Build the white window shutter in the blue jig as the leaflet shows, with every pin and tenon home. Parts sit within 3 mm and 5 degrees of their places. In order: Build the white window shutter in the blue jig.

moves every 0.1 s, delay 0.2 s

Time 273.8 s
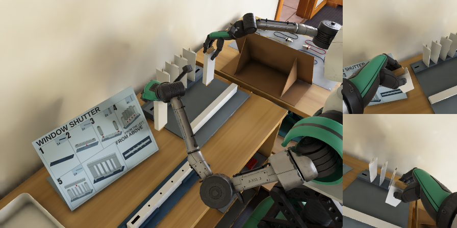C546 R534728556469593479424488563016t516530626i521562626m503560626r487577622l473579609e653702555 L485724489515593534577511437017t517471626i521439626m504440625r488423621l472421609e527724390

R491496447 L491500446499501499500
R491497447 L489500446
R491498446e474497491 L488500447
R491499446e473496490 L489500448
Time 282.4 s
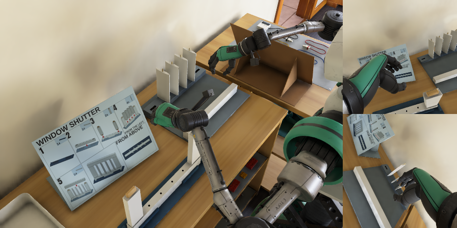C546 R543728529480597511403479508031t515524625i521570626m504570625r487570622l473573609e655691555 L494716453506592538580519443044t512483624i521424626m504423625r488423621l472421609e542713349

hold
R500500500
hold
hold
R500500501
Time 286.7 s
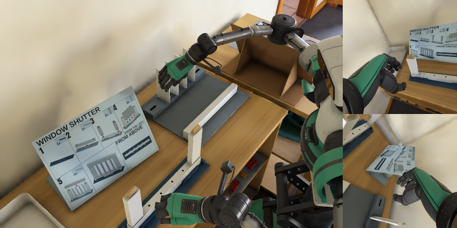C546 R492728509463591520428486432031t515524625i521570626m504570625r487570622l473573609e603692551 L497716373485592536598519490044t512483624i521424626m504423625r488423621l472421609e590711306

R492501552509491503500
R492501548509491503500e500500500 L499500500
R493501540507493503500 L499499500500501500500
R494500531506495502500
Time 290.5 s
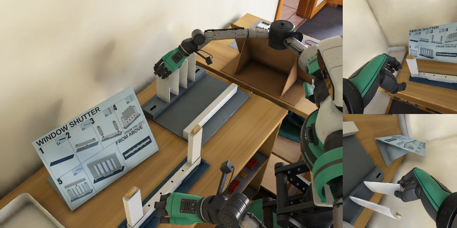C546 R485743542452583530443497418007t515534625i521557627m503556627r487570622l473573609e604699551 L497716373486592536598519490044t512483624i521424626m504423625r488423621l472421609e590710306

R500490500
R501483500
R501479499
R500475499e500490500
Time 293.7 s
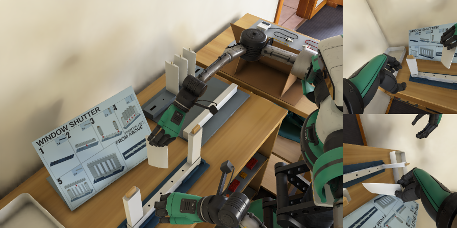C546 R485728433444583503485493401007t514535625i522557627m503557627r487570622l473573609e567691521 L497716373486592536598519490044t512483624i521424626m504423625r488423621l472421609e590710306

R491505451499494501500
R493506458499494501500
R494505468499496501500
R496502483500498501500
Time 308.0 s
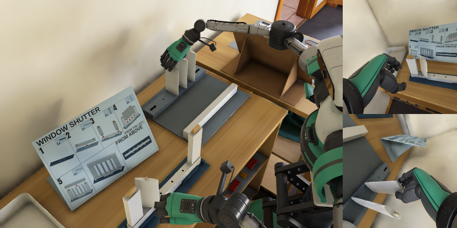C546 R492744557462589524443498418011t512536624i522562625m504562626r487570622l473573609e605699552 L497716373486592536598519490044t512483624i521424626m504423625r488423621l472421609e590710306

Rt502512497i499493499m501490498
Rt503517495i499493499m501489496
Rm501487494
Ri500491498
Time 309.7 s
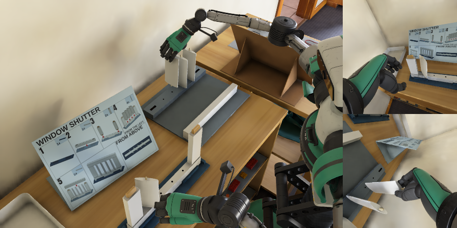C546 R492731557462589524443498418007t514535626i522558627m505557627r487570622l473573609e604695552 L497716373486592536598519490044t512483624i521424626m504423625r488423621l472421609e590711306

R500499485500498500500
R500499468500496500500
R500498454500495500500
R499497448499494500500
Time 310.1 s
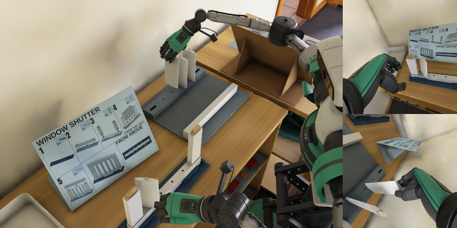C546 R492731553462589524444498417007t514535626i522558627m505557627r487570622l473573609e604695552 L497716373486592536598519490044t512483624i521424626m504423625r488423621l472421609e590711306

R499497445499493500500
R499497445499493499500e493497497
R499497445500493499500e490495496
R498496444500493500500e488496495
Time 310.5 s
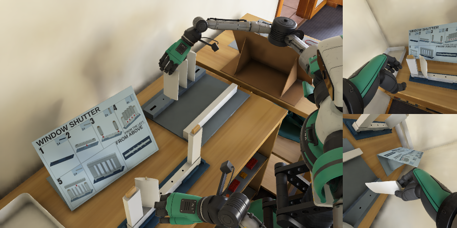C546 R492730531460589520452498412007t514535626i522558627m505557627r487570622l473573609e604695552 L497716373486592536598519490044t512483624i521424626m504423625r488423621l472421609e590710306

R498497444500493500500e485499493
R498497445499494500500e484498492
R498497445499494500500
R498498445499493500500
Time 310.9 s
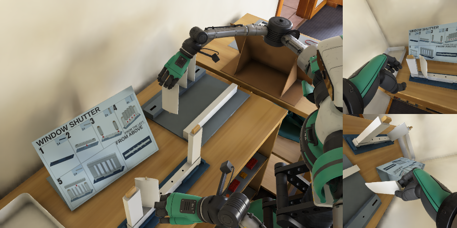C546 R492729508459590516461498408007t514535626i522558627m505557627r487570622l473573609e599694550 L497716373486592536598519490044t512483624i521424626m504423625r488423621l472421609e590711306

R497496445500493500500
R497498445500493499500e476496484
R497498445500493500500e474495481
R496499445499493500500e474497479
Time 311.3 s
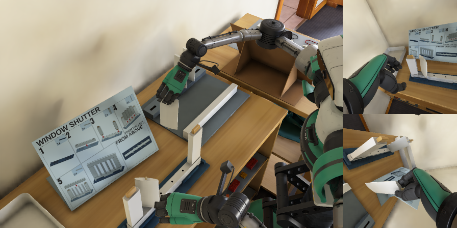C546 R491728485458590511469497405007t514535626i522558627m505556627r487570622l473573609e591693545 L497716373486592536598519490044t512483624i521424626m504423625r488423621l472421609e590710306

R495499445499493500500e475498477
R495500445499494500500e473498473
R494499445500494500500e474498471
R494501445500493500500e474499468
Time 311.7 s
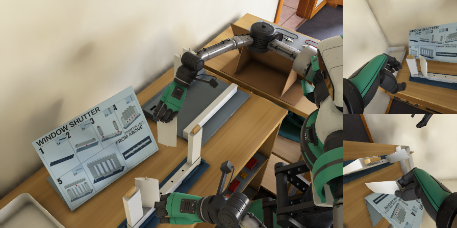C546 R490728461458590506479497402007t514535626i522558627m505556627r487570622l473573609e580692536 L497716373486592536598519490044t512483624i521424626m504423625r488423621l472421609e590710306

R494501445500493500500e476500466
R494501446499493501500e478500464
R494503447499494501500e480501462
R495504450499494500500e483502462
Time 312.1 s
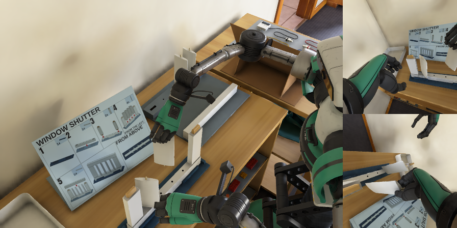C546 R487728438458591502488497401007t514535626i522558627m505556627r487570622l473573609e568691523 L496716373486592536598519490044t512483624i521424626m504423625r488423621l472421609e590711306

R496505458500495500500
R497504468500496500500
R499503482
R500500494
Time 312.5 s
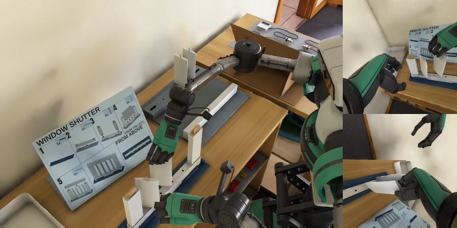C546 R485730419459591498496496400007t514535626i522558627m505556627r487570622l473573609e561692507 L497716373486592536598519490044t512483624i521424626m504423625r488423621l472421609e590710306

hold
R500499501
hold
R500504500500499500500
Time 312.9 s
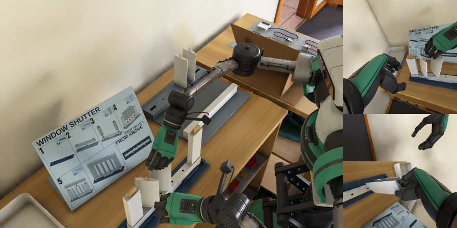C546 R485730416459591497497496400007t514535626i522558627m505556627r487570622l473573609e560692503 L497716373486592536598519490044t512483624i521424626m504423625r488423621l472421609e590710306

R500507501500498500500
R500509501
R500508501
R500509501
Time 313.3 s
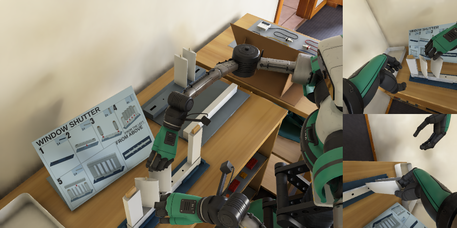C546 R485732416459591497499496400007t514535626i522558627m505556627r487570622l473573609e560693503 L497716373486592536598519490044t512483624i521424626m504423625r488423621l472421609e590710306

R500508500
R500508500
R500507500
R501505500
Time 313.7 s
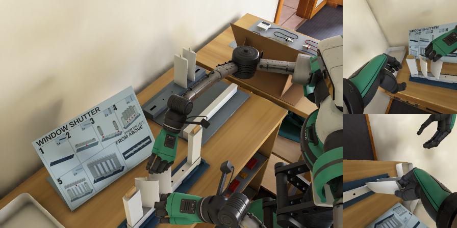C546 R485736416459591497499496400007t514535626i522558627m505556627r487570622l473573609e560695503 L497716373486592536598519490044t512483624i521424626m504423625r488423621l472421609e590710306

hold
hold
hold
Rt497486499i500507501m500507500
Rt499490498i499507501
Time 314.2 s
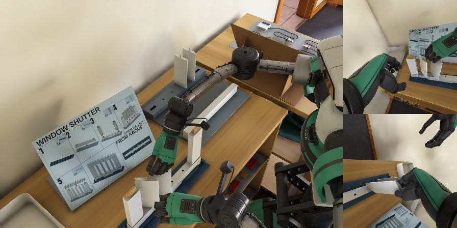C546 R485738416459591497499496400007t514535626i522558627m505556627r487570622l473573609e560697504 L497716373486592536598519490044t512483624i521424626m504423625r488423621l472421609e590710306

Rt499490497m500507499
Rt499493499i500507500m500508499
R500500500t499499500i500507500m499505499
Rt499502501i500507500
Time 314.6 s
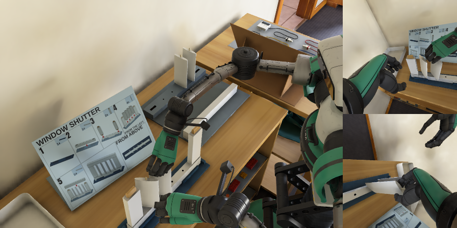C546 R485738416459591497499496400024t513525623i521565628m505563626r487570622l473573609e560697504 L497716373486592536598519490044t512483624i521424626m504423625r488423621l472421609e590710306

Rt500504501i500503499m499500500
hold
Ri500499499
Ri500497499
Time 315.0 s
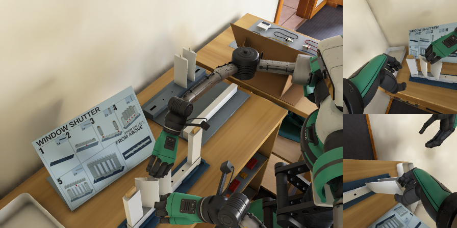C546 R485738416459591497499496400028t512526624i521571627m504567626r487570622l473573609e560697503 L497716373486592536598519490044t512483624i521424626m504423625r488423621l472421609e590710306

Ri500496499
Ri500497499
R500497500
R500485500
R500472501e500485501
R501463504e501480503
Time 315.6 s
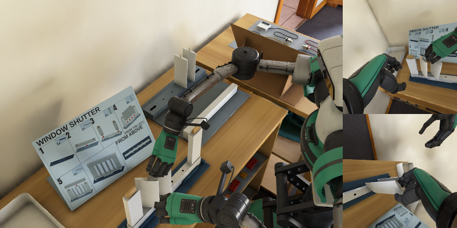C546 R485737416459591497499496400025t512526624i521567626m504567626r487570622l473573609e560697503 L497716373486592536598519490044t512483624i521424626m504423625r488423621l472421609e590710306

R502463509500502500500
R503469518500504500500
R504480528500505500500
R505490541500505500500
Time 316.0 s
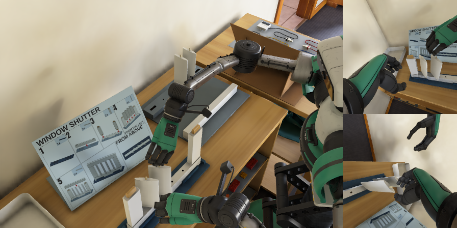C546 R485723418458591497497496400025t512526624i521567626m504567626r487570622l473573609e560690505 L497716373486592536598519490044t512483624i521424626m504423625r488423621l472421609e590711306

R506497550500505500500e517499538
R507502554500506500500e521500540
R508503555500506500500e523502538
R508503555501506500500e524505535
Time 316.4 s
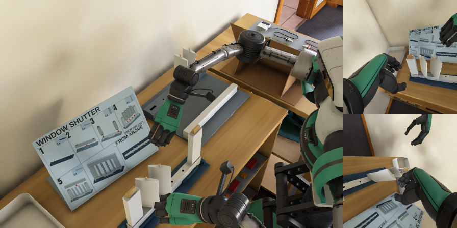C546 R487720433458591500491496400025t512526624i521567626m504567626r487570622l473573609e565688517 L497716373486592537598519490044t512483624i521424626m504423625r488423621l472421609e590711306

R508503555501506499500e525504532
R507503555500507499500e527503530
R507502556500507500500
R508502555500506500500
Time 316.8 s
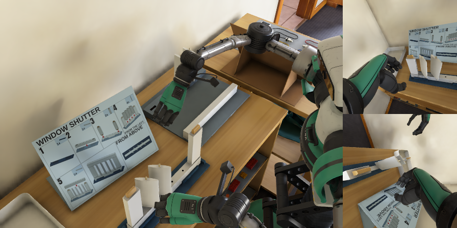C546 R490721459457590505481497402025t512526624i521567626m504567626r487570622l473573609e576689532 L497716373486592537598519490044t512483624i521424626m504423625r488423621l472421609e590711306

R508503555501506499500
R507503555501506499500
R507503555500506500500e528501518
R507504555500506500500
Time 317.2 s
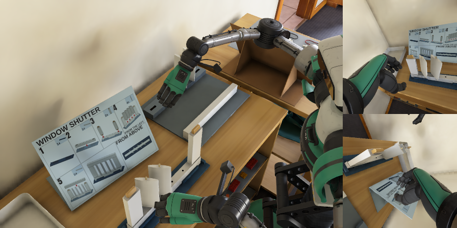C546 R493722482458590510472497404025t512526624i521567626m504567626r487570622l473573609e588691543 L497716373486592536598519490044t512483624i521424626m504423625r488423621l472421609e590710306

R507503555501506500500
R508504555501506500500
R508504555500506500500
R507504555500507500500
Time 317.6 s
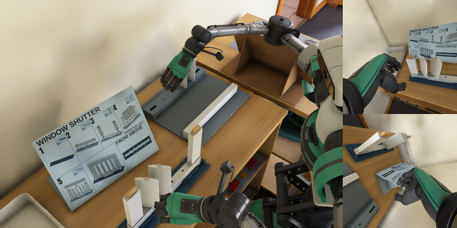C546 R496723506459590514464498407025t512526624i521567626m504567626r487570622l473573609e599693549 L497716373486592536598519490044t512483624i521424626m504423625r488423621l472421609e590710306

R507504555500507500500
R507503555500506500500e514500505
R507504555501506500500e513498504
R507504555501506500500
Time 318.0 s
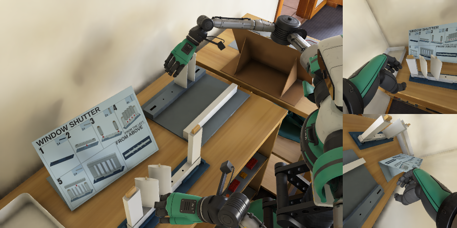C546 R498725529460590517455497411025t512526624i521567626m504567626r487570622l473573609e607694553 L497716373486592536598519490044t512483624i521424626m504423625r488423621l472421609e590710306

R507505555500506500500
R507506553500506500500
R506505551501506500500
R505505543501505500500
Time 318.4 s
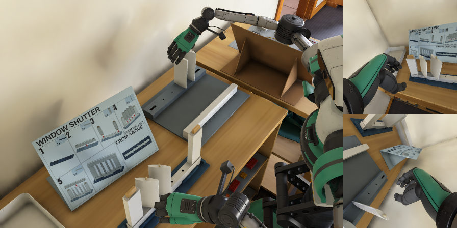C546 R501727552461590521448497415025t512526624i521567626m504567626r487570622l473573609e612694554 L497716373486592536598519490044t512483624i521424626m504423625r488423621l472421609e590710306

R504504533500504500500
R502502518
R501501506501501500500
R500500500
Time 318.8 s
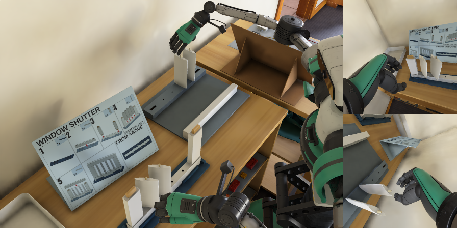C546 R502729569463590523442497418025t512526624i521567626m504567626r487570622l473573609e611695554 L497716373486592536598519490044t512483624i521424626m504423625r488423621l472421609e590710306

hold
R500501500
R500510500500499500500
R501520500
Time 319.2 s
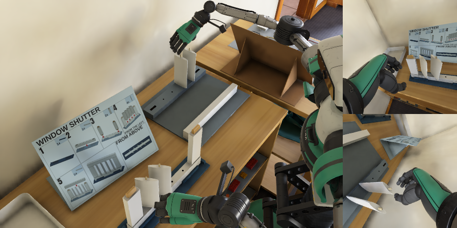C546 R502730569463590524442498419025t512526624i521567626m504567626r487570622l473573609e611695554 L497716373486592536598519490044t512483624i521424626m504423625r488423621l472421609e590710306

R501525500501499500500
R500524500
R500521500e501503500
R500517500e500501500
